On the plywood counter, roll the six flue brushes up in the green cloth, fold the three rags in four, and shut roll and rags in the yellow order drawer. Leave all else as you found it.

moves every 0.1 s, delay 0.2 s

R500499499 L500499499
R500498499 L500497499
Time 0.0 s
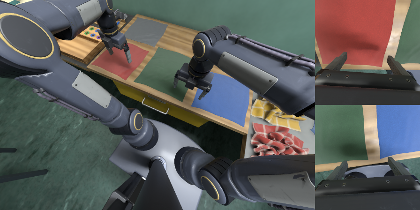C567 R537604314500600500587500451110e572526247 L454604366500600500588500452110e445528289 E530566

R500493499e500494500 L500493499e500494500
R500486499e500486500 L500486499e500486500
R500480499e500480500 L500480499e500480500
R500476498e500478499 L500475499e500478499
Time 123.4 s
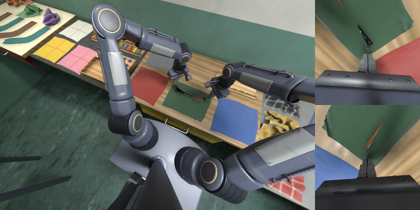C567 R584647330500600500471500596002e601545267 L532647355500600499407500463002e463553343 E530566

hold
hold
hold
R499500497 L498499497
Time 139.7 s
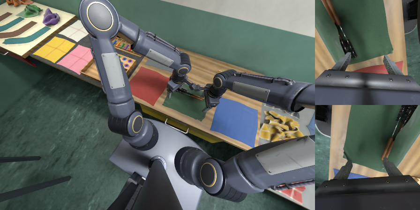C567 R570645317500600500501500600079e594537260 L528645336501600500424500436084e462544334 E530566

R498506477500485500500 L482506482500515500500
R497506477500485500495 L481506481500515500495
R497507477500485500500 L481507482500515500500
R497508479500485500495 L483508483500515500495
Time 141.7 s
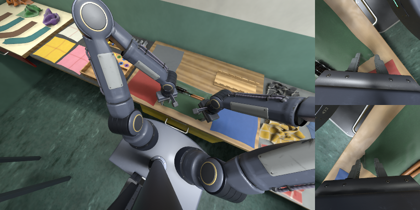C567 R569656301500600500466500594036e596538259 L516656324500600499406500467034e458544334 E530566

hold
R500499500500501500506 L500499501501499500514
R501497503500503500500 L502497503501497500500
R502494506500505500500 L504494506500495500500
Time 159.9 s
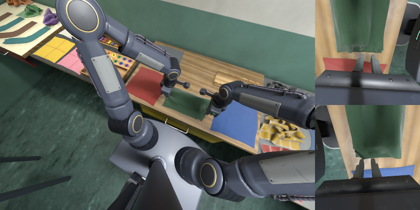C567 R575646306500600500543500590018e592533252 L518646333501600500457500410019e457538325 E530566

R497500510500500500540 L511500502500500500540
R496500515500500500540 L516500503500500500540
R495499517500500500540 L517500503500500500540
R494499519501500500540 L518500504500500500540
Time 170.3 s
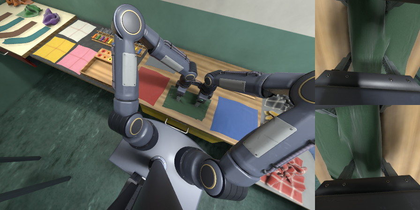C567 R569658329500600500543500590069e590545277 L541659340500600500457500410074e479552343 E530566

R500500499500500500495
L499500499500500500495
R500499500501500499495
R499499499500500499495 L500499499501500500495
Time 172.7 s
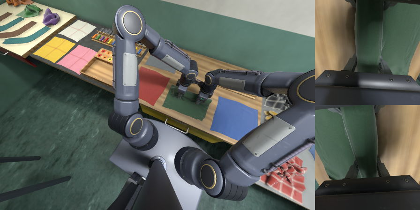C567 R570659331500600500542500591045e590546278 L542659343500600500457500410051e479553343 E530566

R501499502 L500499501
hold
hold
hold
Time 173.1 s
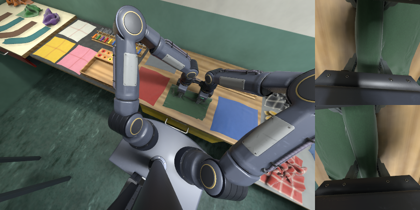C567 R570659332500600500542500591045e590546279 L543659344500600500457500410051e479554343 E530566

hold
hold
hold
hold
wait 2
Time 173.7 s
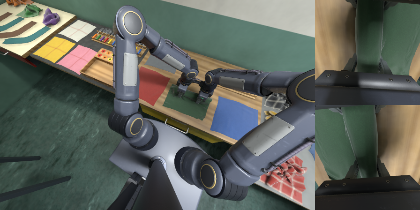C567 R570659332500600500542500591045e590546279 L543659344500600500457500410051e479554343 E530566

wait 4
Re493498502
Re485495502
Re481494503
Re481494502
R500499500502501500500 L500499499501500499500
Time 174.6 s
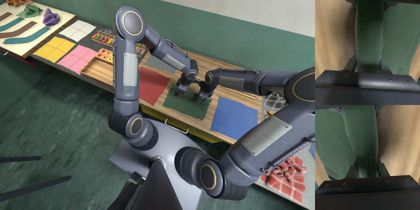C567 R570658332500600500542500591045e585544279 L543659344500600500457500410051e479554343 E530566

R500499500504501499500 L500498499503500498500
R501498500506501498500 L500497499506500498500
R500497500507501497500 L499497498507500498500
R500496499508501496500 L499496498508501497500
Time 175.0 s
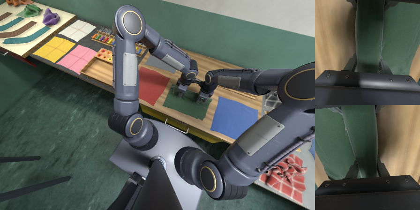C567 R570658332501600503542497591045e581542278 L543658344502600503457503410051e479552342 E530566

R500496499510501496500 L499496498510501496500
R500496499511500496497 L499496497511501495495
R500496498511500495500 L500495498511500495500
hold
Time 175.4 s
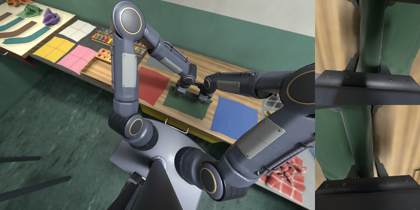C567 R570657332506599516542483589040e577538274 L543657343506599516457517411046e480547337 E530566

hold
hold
hold
hold
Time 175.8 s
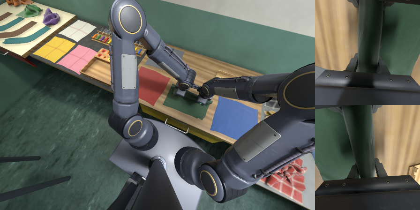C567 R570656332510597523542475587037e573536273 L543656343510597523458525413044e481545335 E530566

hold
R500499499500500500503
hold
hold
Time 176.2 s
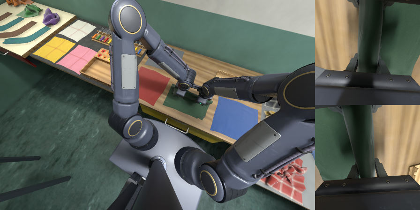C567 R570656332510597523542475587037e573536273 L543656343510597523458525413044e481545335 E530566

hold
R500500499500500500497
hold
hold
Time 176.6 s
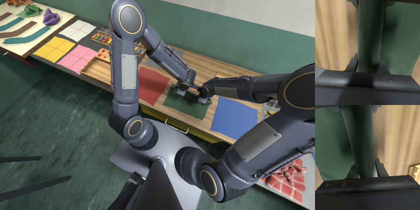C567 R570656332509597523542475587040e573536273 L543656343510597523458525413044e481545335 E530566

R499499500500500500509
hold
hold
hold
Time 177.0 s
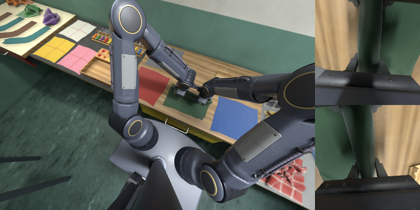C567 R570656332509597523542475587037e573536273 L543656343510597523458525413044e481545335 E530566

hold
hold
hold
hold
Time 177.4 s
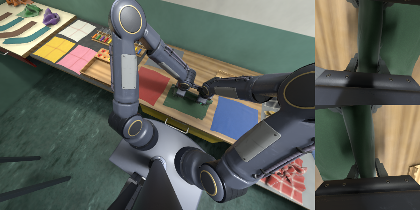C567 R570656332509597523542475587039e573536273 L543656343510597523458525413044e481545335 E530566

hold
hold
hold
hold
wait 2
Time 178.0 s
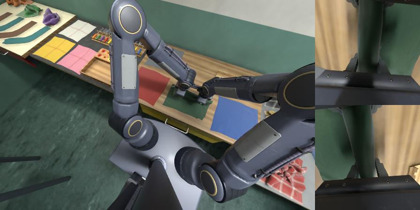C567 R570656332509597523542475587039e573536273 L543656343510597523458525413044e481545335 E530566

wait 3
Re495499500
hold
R500499499501500500500e489498501
R500499498502500499500 L500499499502500499500
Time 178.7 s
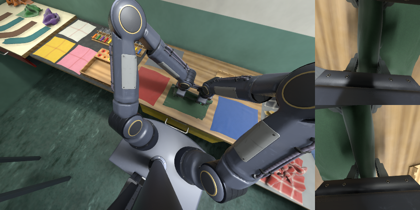C567 R570656332509597523542475587039e572536273 L543656343510597523458525413044e481545335 E530566

R499499499504500498500 L499499499504500498500
R500499498505500498500 L499498498506500498500
R500498498507500497500 L499497499507500498500
R499497498508500496500 L500497498508500497500
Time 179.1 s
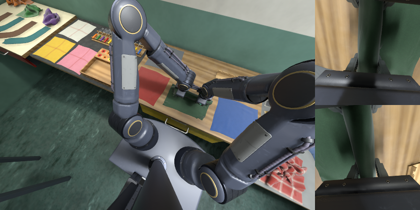C567 R570656332511595528541470586039e566535272 L543656343511595528459530414044e482544333 E530566

R498497498510500496500 L499496498509500496500
R499497498511500496500 L499496498511500495500
R499497498511500496500 L499496498511500495500
R499496498511500495500 L499497498511500496500
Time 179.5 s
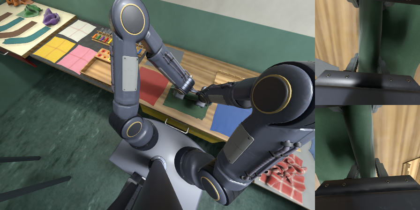C567 R570655331516590540539457581039e552534271 L542655343516590540461543419044e484541330 E530566

R499496498511500495500 L499497498511500496500
R499497498511500495500 L499497498511500495500
R500497498511500496500 L500497497511500495500
R500497498511500496500 L500497497511500496500
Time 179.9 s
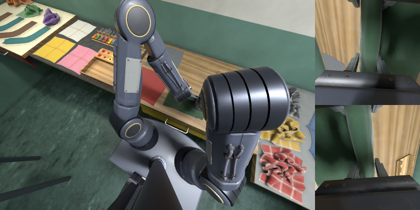C567 R570654331521581554536442573039e529539270 L542654343522581554464558427044e489541328 E530566

R500497497511500495500 L500496497511500496500
R499497497511500495500 L499497497511500496500
R499497497511500495500 L498497497511500495500
R500498497511500496500 L499497497511500495500
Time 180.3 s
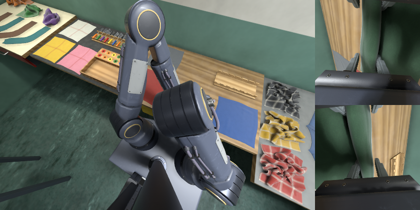C567 R569653330526570566532429563039e511550269 L542653342526571566467571437044e496544328 E530566

R500498497511500496500 L499497497511499496500
R499498497510500496500 L500498497511500496500
R499498497509500496500 L500498497509500496500
R499499497508501496500 L499498497508500497500
